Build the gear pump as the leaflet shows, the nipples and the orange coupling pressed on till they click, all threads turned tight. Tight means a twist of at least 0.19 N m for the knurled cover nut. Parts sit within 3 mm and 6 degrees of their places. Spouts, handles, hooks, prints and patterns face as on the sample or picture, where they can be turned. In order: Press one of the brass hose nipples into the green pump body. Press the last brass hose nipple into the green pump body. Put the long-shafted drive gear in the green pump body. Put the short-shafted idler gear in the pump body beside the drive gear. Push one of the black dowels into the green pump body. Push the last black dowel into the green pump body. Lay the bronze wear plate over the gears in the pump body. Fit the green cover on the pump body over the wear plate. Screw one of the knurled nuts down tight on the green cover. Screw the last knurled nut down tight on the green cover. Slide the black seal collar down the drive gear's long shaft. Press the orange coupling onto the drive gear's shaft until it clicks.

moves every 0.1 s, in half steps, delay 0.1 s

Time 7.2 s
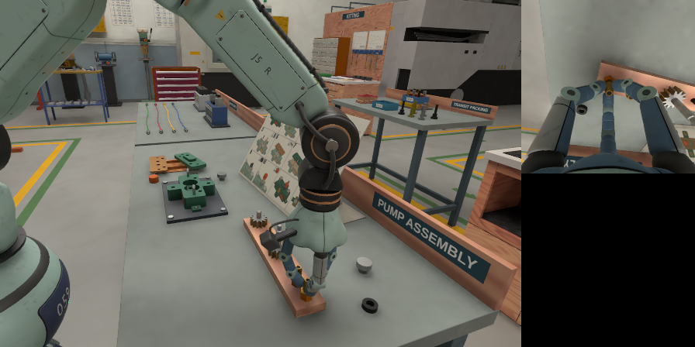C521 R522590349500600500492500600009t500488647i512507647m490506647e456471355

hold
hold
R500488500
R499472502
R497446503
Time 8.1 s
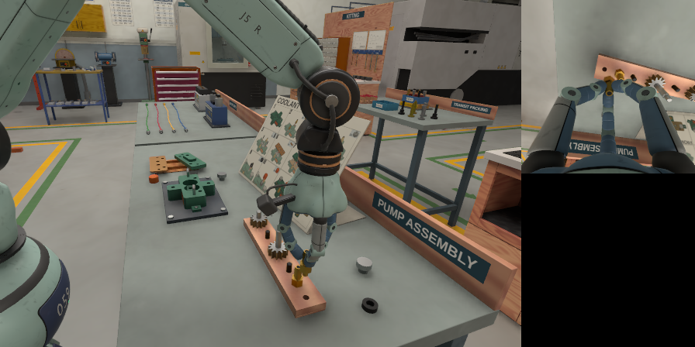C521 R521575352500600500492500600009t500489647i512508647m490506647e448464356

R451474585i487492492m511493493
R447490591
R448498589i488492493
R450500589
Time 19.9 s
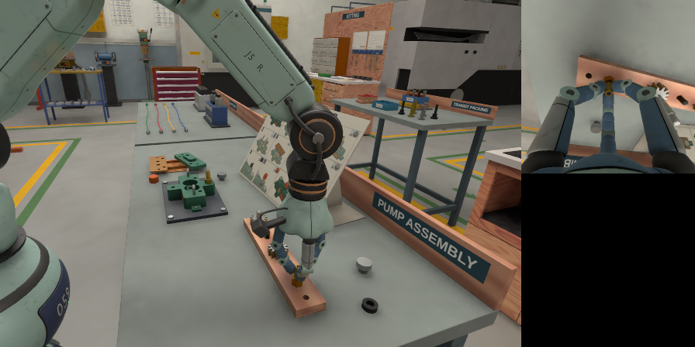C521 R519590357500600500492500600009t500488647i512507647m490506646e454470358

hold
hold
R500486500
R498468501
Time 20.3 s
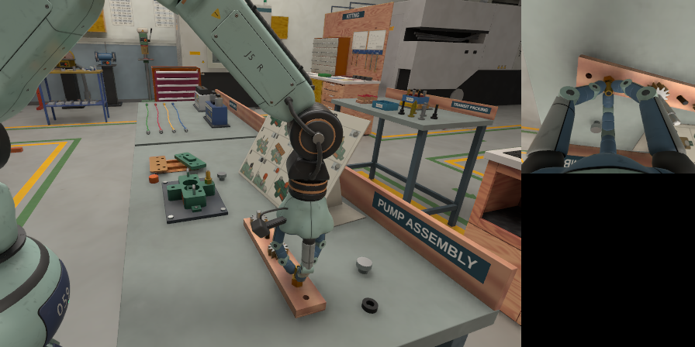C521 R520589357500600500492500600009t500488647i512507647m490506646e454469358

R494438505
R488418511
R470414530t500509496i490492495m509495495
R450428554t500510495i489491494m510495494
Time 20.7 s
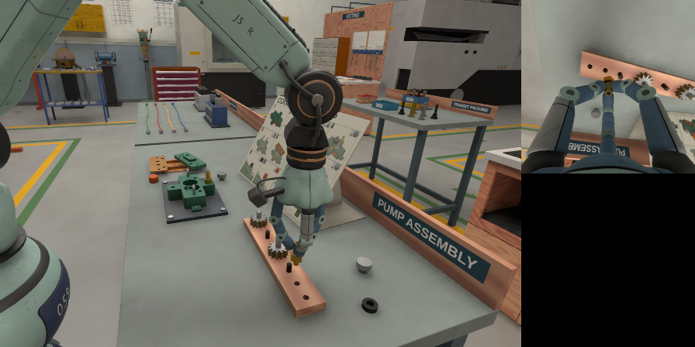C521 R518576359501600500492500600009t500488647i512507647m490506646e448464359

R436454572
R428482578i489491493
R425496580
R424500583
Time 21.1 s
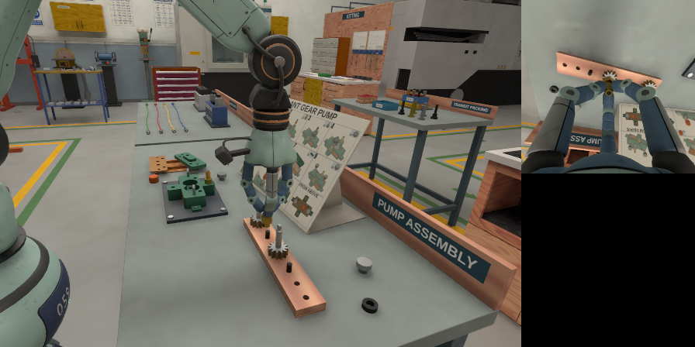C521 R503568375501600500492500600008t500488647i512507647m491506646e434455363

R424500583
R425500582
R422500583
R424500583
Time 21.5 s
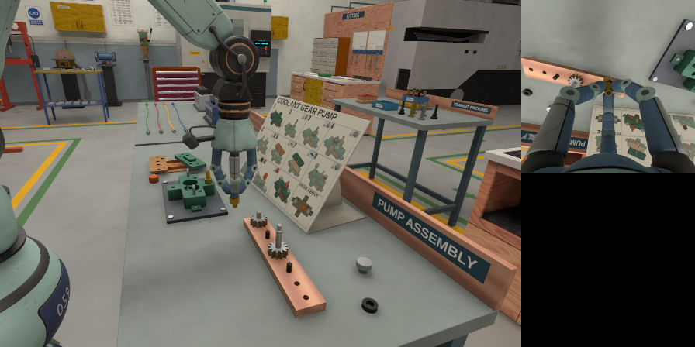C521 R487568393501600500492500600008t500488647i512507647m491506646e425450367

R425498582
R425500582
R425500582
R424500585
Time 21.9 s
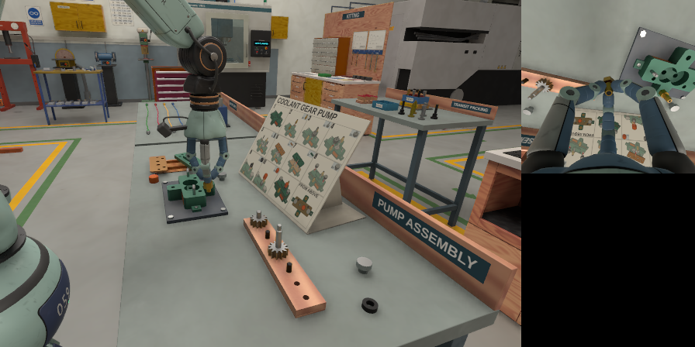C521 R468568414501600500492500600008t500488647i512507647m491506646e417448372

R424500585
R424500585
R424500585
R427506582500500500500
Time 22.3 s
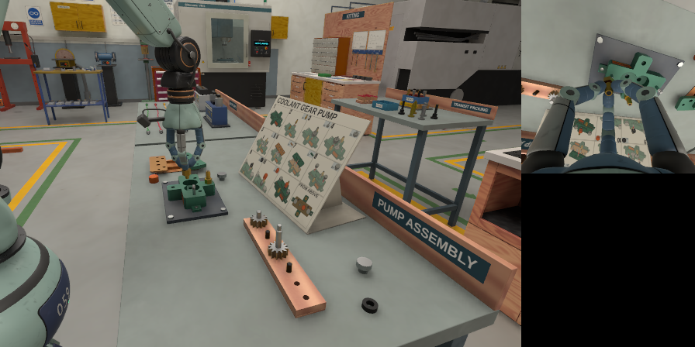C521 R454568430501600500492500600008t500488647i512507647m491506646e414448376

R440530567
R458554548
R480552525
R493538508
